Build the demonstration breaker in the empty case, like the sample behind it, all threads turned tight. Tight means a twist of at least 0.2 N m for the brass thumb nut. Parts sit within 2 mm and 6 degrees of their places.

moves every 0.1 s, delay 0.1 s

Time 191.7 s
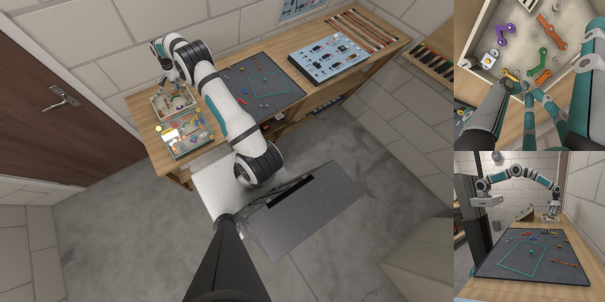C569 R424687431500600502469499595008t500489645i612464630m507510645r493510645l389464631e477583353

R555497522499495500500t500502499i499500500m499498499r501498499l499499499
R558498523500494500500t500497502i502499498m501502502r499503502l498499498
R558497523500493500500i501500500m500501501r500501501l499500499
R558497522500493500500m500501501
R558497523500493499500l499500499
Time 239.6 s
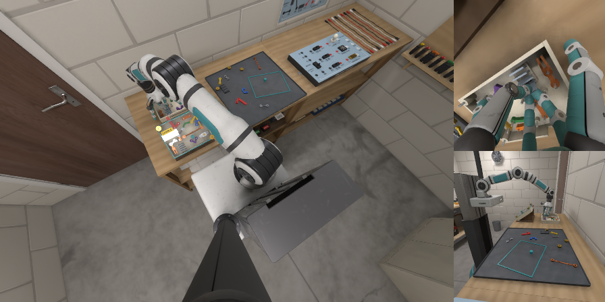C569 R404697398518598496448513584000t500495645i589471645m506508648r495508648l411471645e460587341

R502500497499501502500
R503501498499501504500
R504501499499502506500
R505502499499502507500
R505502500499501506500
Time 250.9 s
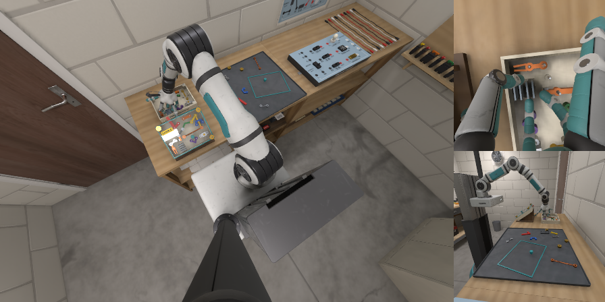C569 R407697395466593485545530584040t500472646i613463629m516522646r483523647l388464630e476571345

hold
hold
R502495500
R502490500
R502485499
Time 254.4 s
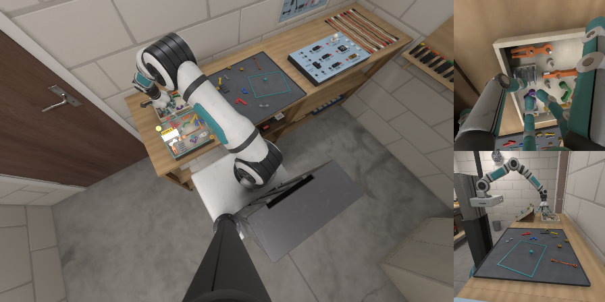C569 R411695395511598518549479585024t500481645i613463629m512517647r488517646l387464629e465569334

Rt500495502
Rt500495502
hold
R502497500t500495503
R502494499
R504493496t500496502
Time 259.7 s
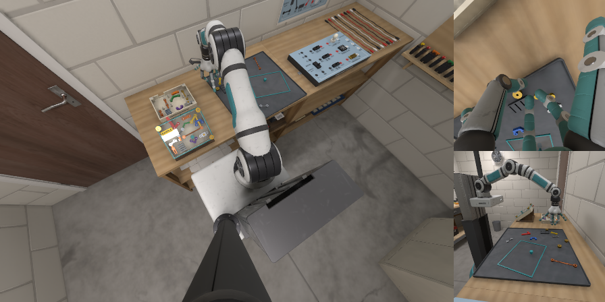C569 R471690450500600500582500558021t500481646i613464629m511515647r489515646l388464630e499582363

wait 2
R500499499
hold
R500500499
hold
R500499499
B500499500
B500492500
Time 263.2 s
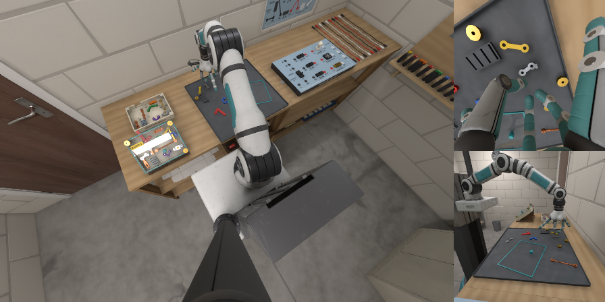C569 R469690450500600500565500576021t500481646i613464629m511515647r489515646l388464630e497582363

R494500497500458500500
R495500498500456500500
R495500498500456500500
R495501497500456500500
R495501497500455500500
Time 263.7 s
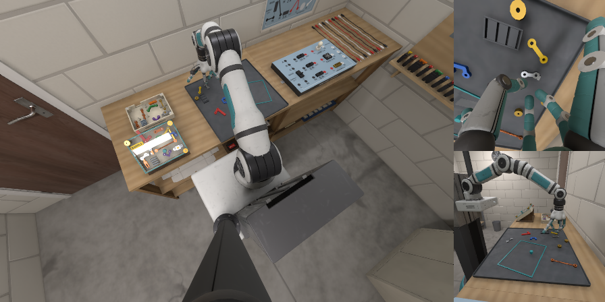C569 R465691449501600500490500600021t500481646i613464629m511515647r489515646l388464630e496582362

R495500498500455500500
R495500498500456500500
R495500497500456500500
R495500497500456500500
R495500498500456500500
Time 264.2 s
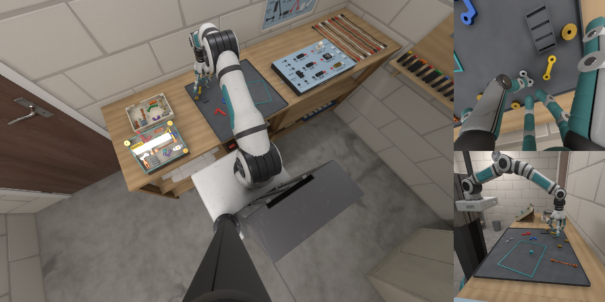C569 R462691448501600500419500558021t500481646i613464629m511515647r489515646l388464630e494583362

R495500498500456500500
R495500498500455500500
R495500497500456500500
R494500497500458500500
R494500498500461500500
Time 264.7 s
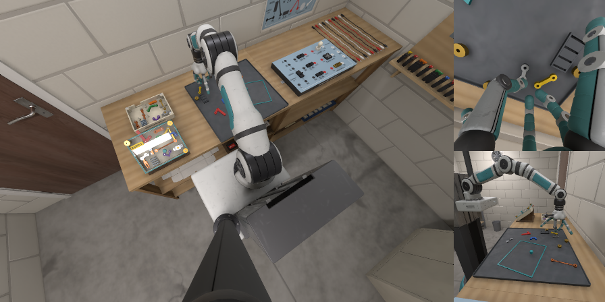C569 R459692447500600500402500479021t500481646i613464629m511515647r489515646l388464630e492584362

R495500498500467500500
R496500498500473500500
R497500498500480500500
R498500498500487500500
R500499499500493500500
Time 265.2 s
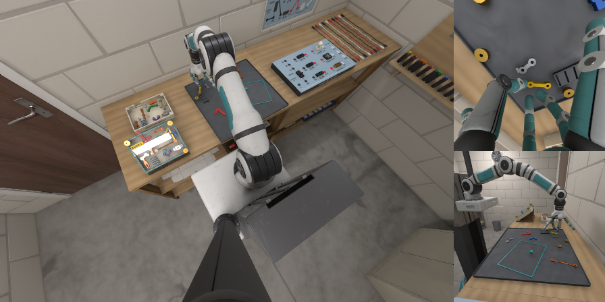C569 R456693446501600500426501433021t500481646i613464629m511515647r489515646l388464630e491585361

hold
R501499499
R501499499500500501500
hold
hold
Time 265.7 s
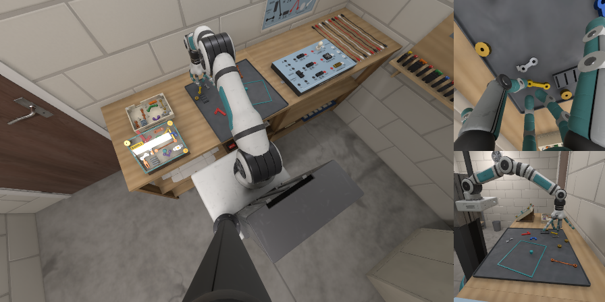C569 R456693446500600500429500430021t500481646i613464629m511515647r489515646l388464630e491584362

R505500500
R510502501
R515504501
R517506502
R514511501
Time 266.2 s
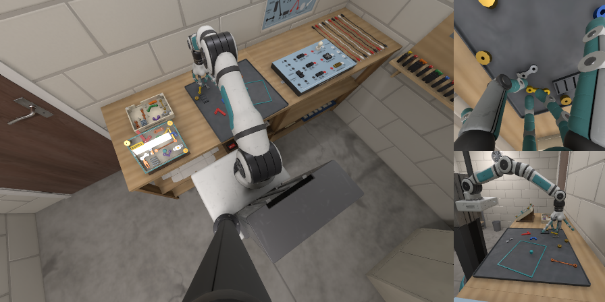C569 R461695447500600500429500430021t500481646i613464629m511515647r489515646l388464630e494584362

R510517500
R506518500
R503516500
R501510499
R500504499
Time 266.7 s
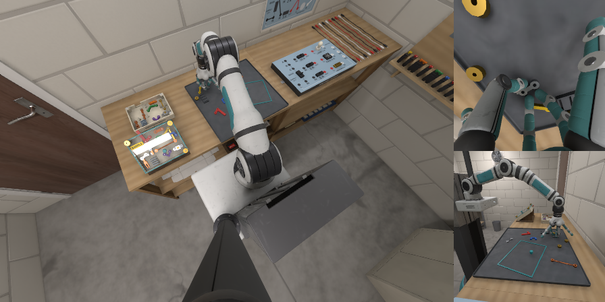C569 R464703447500600500429500430021t500482646i613464629m511515646r489515646l388464630e494589364

R500501499
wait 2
Rt500503500m498498500r502498500
Rt500504500m497496500r502497500
Rt500505500r503496500
Rt500505500m497496500r503496500
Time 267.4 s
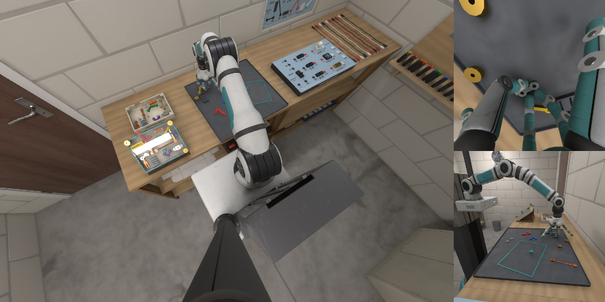C569 R464703447500600500429500430016t500485646i613464629m510514647r491513646l388464630e494589365

Rt500505500m497496500r503496500
Rt500499500m496495500r503496500
Rt500502499m498498499r500499499
Rt500510494i497501502m494492494r504494495l501500500
Rt500519489i495502505m490487490r508489491l503501503
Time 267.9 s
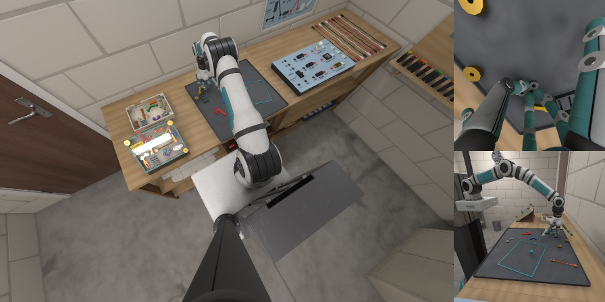C569 R463703447500600499429499430009t500487647i612464630m509512647r494509645l389464631e494589365

Rt500522485i494502505m488483487r510486489l506502505
Rt500520486i494502505r508487490l506502505
Rt500516489i494502505m491486490r507488492l506502504
R501502499t500509495i494502505m493489493r505492495l505502504
Rt500510494i494502504m493489492r505491494
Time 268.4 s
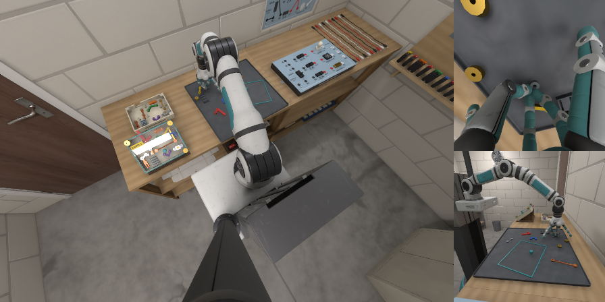C569 R463703448500600500429500430001t500494643i604467637m506510645r496507644l398467638e494589365

Rt500511493i494502504l504501502
R501499499t500511492i495501503m492488491r506490493l501500500
R501493499t500512492i495501503
R499483497500501500500t500513491i495501503m491487491r507489492l504501502
R496473495500503500500t500514490m491487490r508489491l506502504
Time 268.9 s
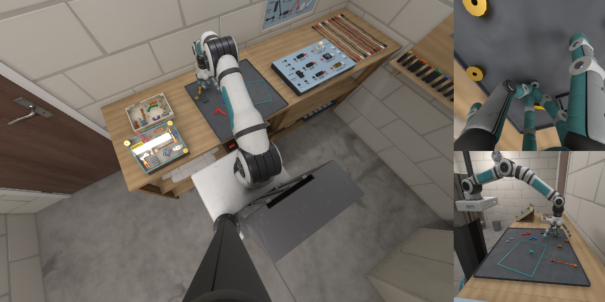C569 R463700447500600500428500430001t500494643i596469642m506509645r495507644l401467640e494586363

R487473489500508500500i497501502m491487490r508488491l507502504
R476479482500515500500t500515489i497501501l505502503
R464487474500523500500
R455493467500532500500i498501501l503501501
R451496464500538500500i498501501
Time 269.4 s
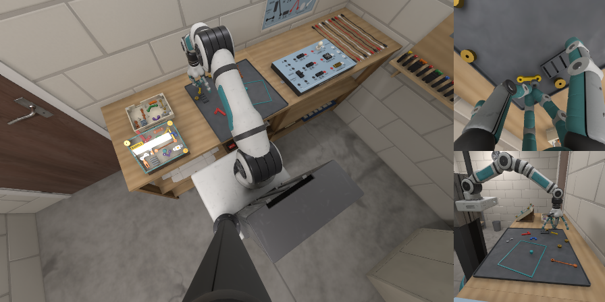C569 R448691436500600500409500460001t500494643i591470644m506508645r495507644l408470644e488577356

R451497464500541500500l502501501
R452497465500542500500i498501501l501501501
R452498465499541501500
R452498465499540501500
R455498468500536501500l501500500
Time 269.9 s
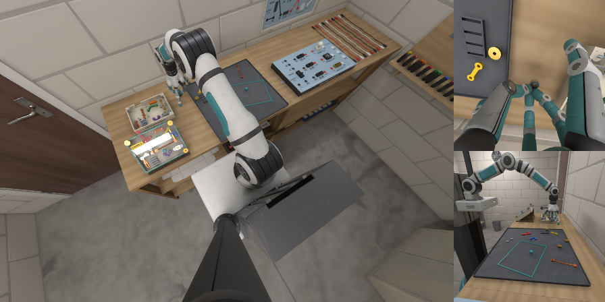C569 R421690417501600500406500535001t500494643i589471645m506508645r495507644l410471645e475575347

R460498471500531500500
R468498476500523500500
R476497482500515501500
R486498488500508501500
R494499494500504501500
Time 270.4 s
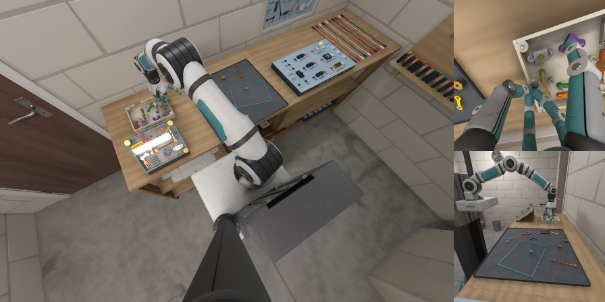C569 R404689406501600501426500567001t500494643i589471645m506508645r495507644l411471645e467577342

R498499498
hold
hold
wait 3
R503499499
hold
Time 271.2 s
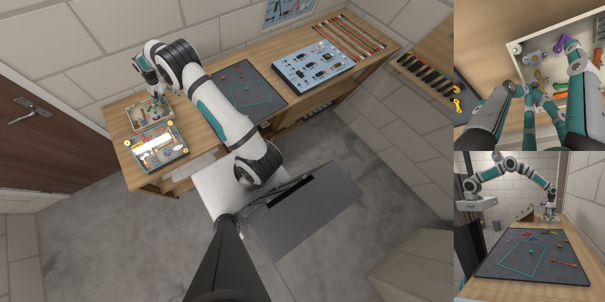C569 R403689405500600500427500568001t500494643i589471645m506508645r495507644l411471645e467577342

R502498500
hold
hold
B500501500
B500506500
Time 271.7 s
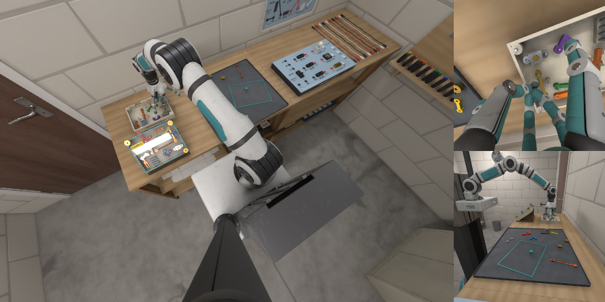C569 R404689405500600500427500568001t500494643i589471645m506508645r495507644l411471645e467577341

B500517500
B500530500
B500542500
B500550500
B500555499
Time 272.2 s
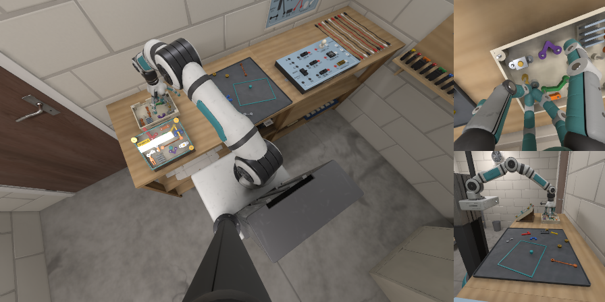C569 R403689405500600500427500568001t500494643i589471645m506508645r495507644l411471645e464577340

B500556499
B500554500
B500548500
B500540500
B500529500
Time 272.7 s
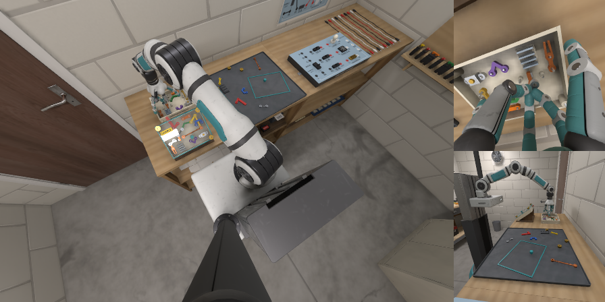C569 R404689405500600501427500568001t500494643i589471645m506508645r495507644l411471645e467577341

B500517500
hold
hold
hold
hold
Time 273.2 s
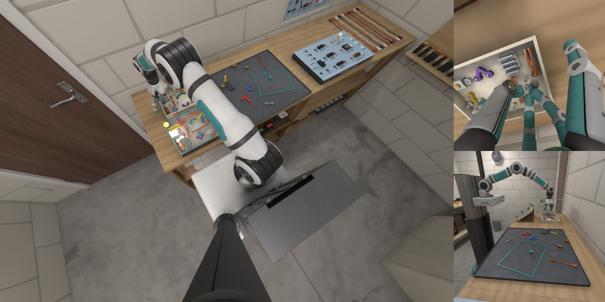C569 R404689405500600500427500568001t500494643i589471645m506508645r495507644l411471645e467577342

hold
hold
hold
hold
R501502500
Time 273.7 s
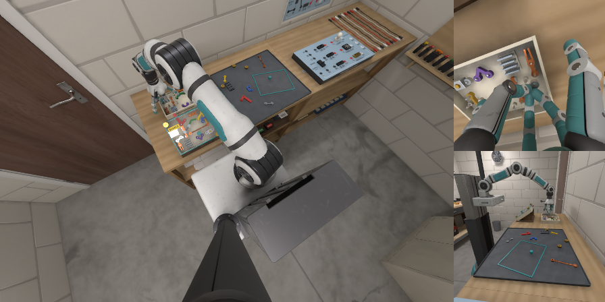C569 R404689405500600500427500568001t500494643i589471645m506508645r495507644l411471645e467577342

R500505500
R500505500
R500503500
R501502500
R502502500
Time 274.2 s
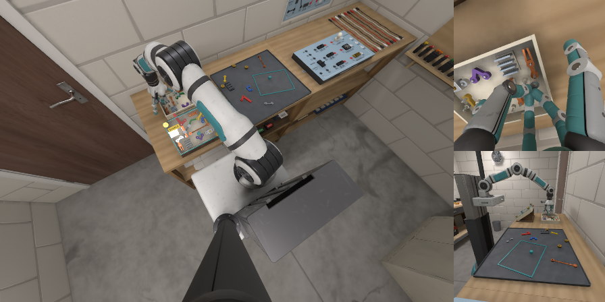C569 R403692405500600500427500568001t500494643i589471645m506508645r495507644l411471645e466579342

hold
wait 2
R501499499
R501501498501500501500
R501502497501500502500
R501502497501499502500
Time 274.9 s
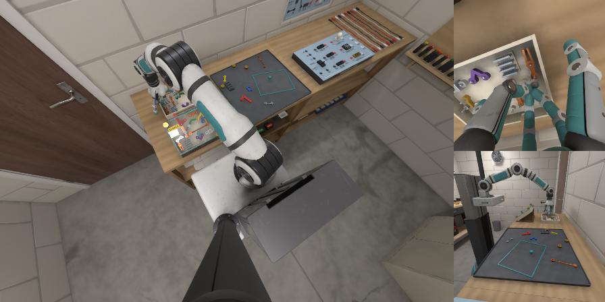C569 R403693405499600501427499568001t500494643i589471645m506508645r495507644l411471645e467578342

R501503499
R501503499
R501503500
R502503500
R502503500
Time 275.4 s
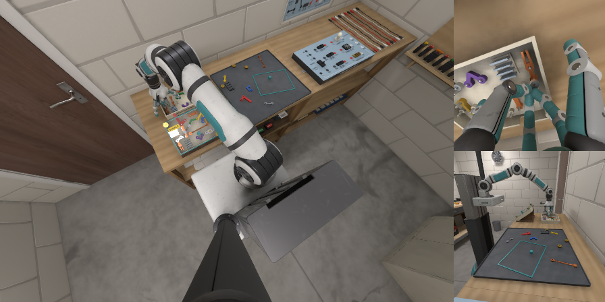C569 R403695405498600502426497568001t500494643i589471645m506508645r495507644l411471645e466579342

R501503499
R501504499r508488490
R502503500
R502502500
hold
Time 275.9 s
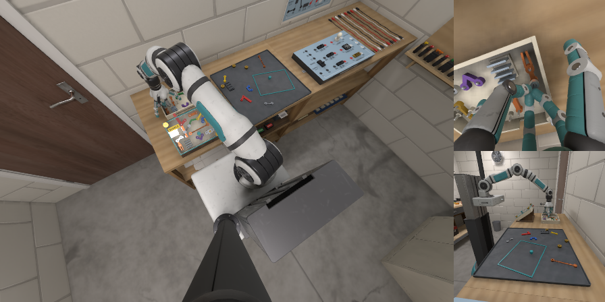C569 R403698405498600502426497568000t500494643i589471645m506508645r495507644l411471645e466580343

hold
hold
Rt500513491i502499499m492489491r507490492l498499499
Rt500504497i511496494m496495496r502497497l489496494
Rt500494501i513496492m502503500r497504501l479493487
Rt500490503i516495490m504505502r495507503l483495489
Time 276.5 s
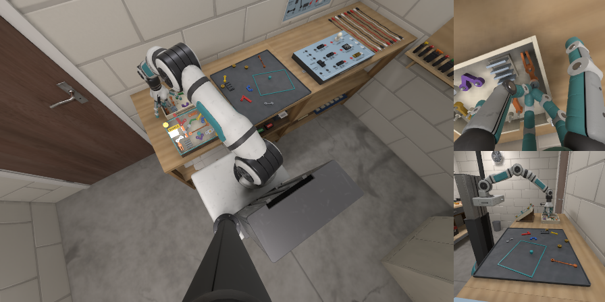C569 R403698405498600502426497568002t500493643i597468641m507509645r495507644l401468640e466580343

Rt500489504i512496491m503505502l488496491
Rt500494502i511496491l495498495
R501497499i505498495l496499497
R501495499i504499497l496499496
R501490499i504499496
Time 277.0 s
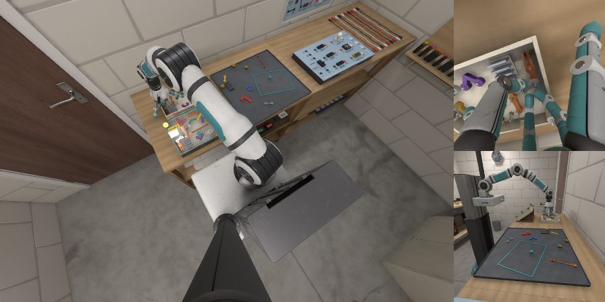C569 R403697404498600502426497568017t500483646i609464633m510513647r490513647l390464632e466580342

R502485500l497499497
R504481500500501500500t500497500m502503500r498503500
R507479501500502500500
R517483502500504500500t500497500r498503500
R531489504500507500500
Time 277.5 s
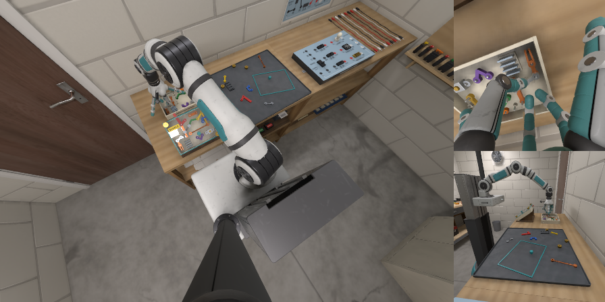C569 R406688405498600502429497570023t500480646i613464629m512516647r489516647l387463629e469573341

R545495506499511500500
R557498508499515500500
R564500509499519499500
R566500509499521499500
R566500509499522499500
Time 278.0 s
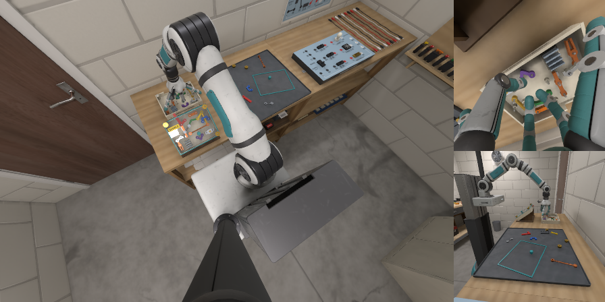C569 R436688409499600501453499588024t500480646i613463629m512516647r488516647l387463629e483561343

R566499509499524498500
R567499509498525498500
R567500509499525498500
R567500509499526498500
R566500509499526498500
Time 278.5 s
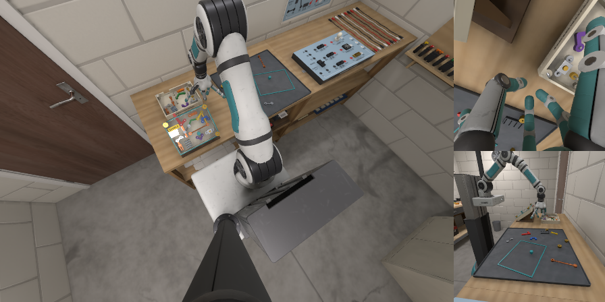C569 R473688414501600498499502600024t500480646i613463629m512516647r488516647l387463629e499555346

R566500510500525498500
R566500509500524498500
R566500509499524498500
R566500509499523497500
R564500509500521497500
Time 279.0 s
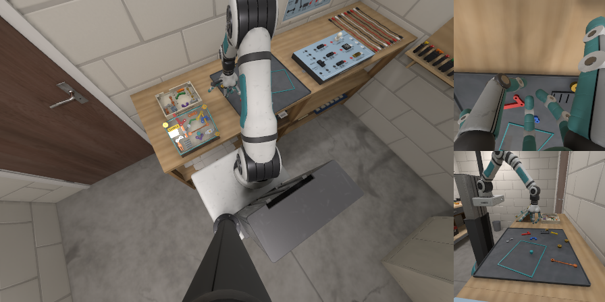C569 R509688420503600496544502590024t500480646i613464629m512516647r488516647l387463629e515555349

R561500508500518498500
R555501507500515498500
R546503506501512498500
R533505504501508499500
R521508502500504499500
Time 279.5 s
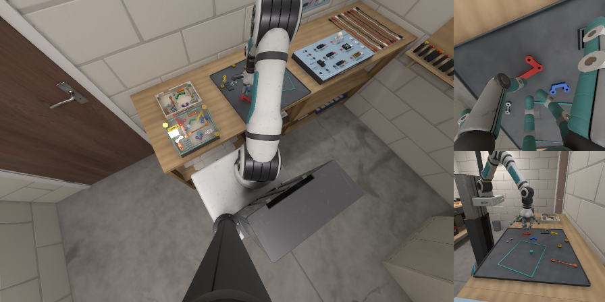C569 R536690424504600495566501575024t500480646i613464629m512516647r488516647l387463629e528558352

R511508501500502499500
R504504500
R501500499
hold
hold
hold
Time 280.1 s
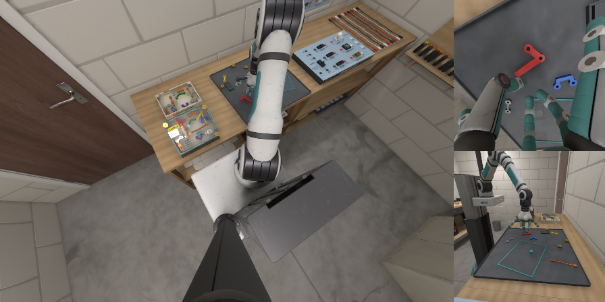C569 R539693424505600495568500574024t500480646i613464629m512516647r488516647l387463629e529560354

hold
hold
R499499499
hold
R499499499
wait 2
R496501498
R491502497
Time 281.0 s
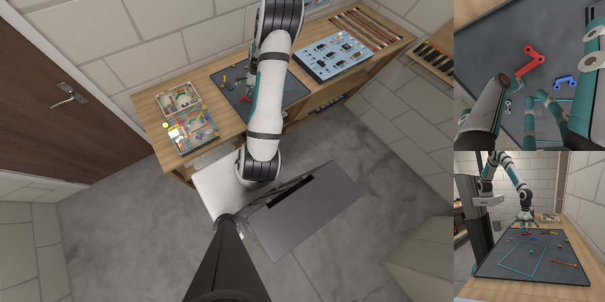C569 R538693424505600495568500574024t500480646i613464629m512516647r488516647l387463629e528560354

R486504497500499500500
R484506498
R486512498
R491517498
R495518498
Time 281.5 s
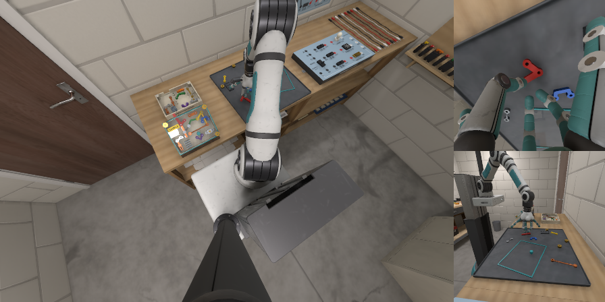C569 R531698423505600495567500574024t500480646i613464629m512516647r488516647l387463629e525562356

R498515499
R500510499
R501504499
hold
R500502497
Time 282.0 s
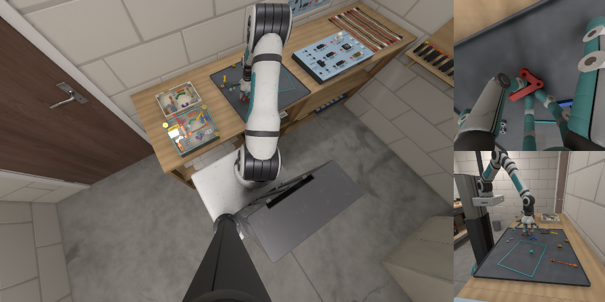C569 R530703424505600496567500574023t500480646i613464629m511515646r488516647l387463629e525565358

Rm501502501
Rt500500501
Rt500501501m500500501r501498500
Rt500504501m498497501r503496500
Rt500505500
Rt500506500m498496500r503495500
Rt500506500m497495500r503495500
Rt500504500r504495500
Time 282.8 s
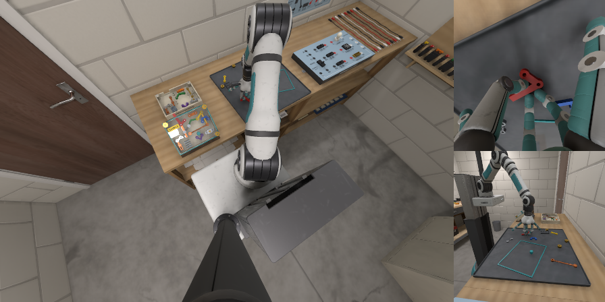C569 R530703424505600496567500574016t500485647i613464629m510514647r491512647l387463629e525565358

Rt500500499m497495499r500499499
Rm496494499
Rm496494499
Rt500501499m496494499r500500499
Rt500510495i498500502m495493495r505493496l502501502
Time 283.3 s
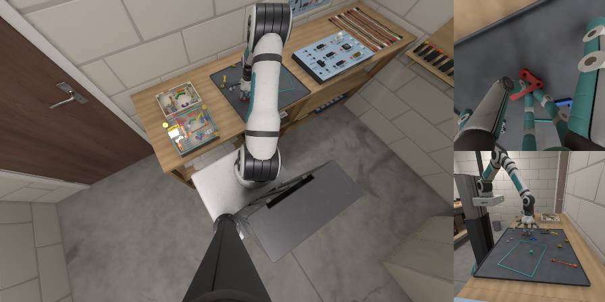C569 R530703424505600497567499574014t500484647i613464629m508512648r491512647l387463629e525565358

Rt500518490i495501504m491487490r510487492l506502505
Rt500521487i494502505m488483486r512484489
Rt500515491i494502505m491486490r508488492l506502505
Rt500509495i494502505m494490493r505491494l506502505
Ri494502505m494491494l506502505
